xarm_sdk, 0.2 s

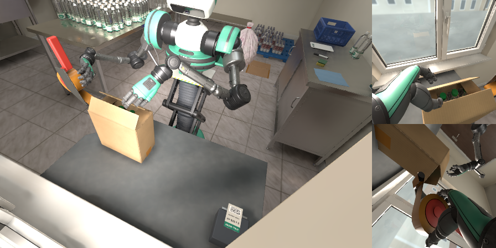R 515 -379 310, 100 -4 0, 4 100 -1, 96, tips 2 -13 121, 21 108 121, 4 106 123, -14 101 120, -29 90 108. L 536 -41 340, 8 -57 -82, -100 -3 -8, 47, tips 15 -16 125, 24 -77 125, 7 -77 125, -10 -40 66, -21 -39 60. Base. Camera 970 352 792, -66 -23 -72, -40 91 8
right.set_servo_cartesian([514.8, -379.0, 310.2, -72.3, 89.5, -74.7])
right.set_gripper_position(850)
right.move_thumb(1.9, -13.3, 120.6)
right.move_index(21.4, 108.4, 121.3)
right.move_middle(3.9, 106.2, 122.7)
right.move_ring(-14.1, 100.7, 120.1)
right.move_little(-29.5, 89.8, 108.5)
left.set_servo_cartesian([536.3, -41.2, 340.0, -174.4, -34.7, -91.5])
left.set_gripper_position(414)
left.move_thumb(15.0, -15.7, 124.6)
left.move_index(23.5, -77.5, 125.2)
left.move_middle(6.6, -77.5, 125.2)
left.move_ring(-9.9, -40.2, 66.2)
left.move_little(-21.5, -39.3, 59.6)
base.move(0.0, 0.0, 0.0)

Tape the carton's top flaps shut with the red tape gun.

right.set_servo_cartesian([514.4, -378.6, 311.7, -62.2, 89.5, -64.6])
right.set_gripper_position(800)
right.move_thumb(-2.3, 25.4, 123.5)
right.move_index(20.0, 100.4, 123.8)
right.move_middle(3.6, 94.4, 123.6)
right.move_ring(-12.8, 89.1, 121.1)
right.move_little(-26.3, 80.1, 110.3)
left.set_servo_cartesian([536.0, -38.1, 324.2, -174.4, -34.7, -91.5])
left.set_gripper_position(413)
left.move_index(23.5, -77.2, 125.1)
left.move_little(-21.0, -39.3, 59.6)
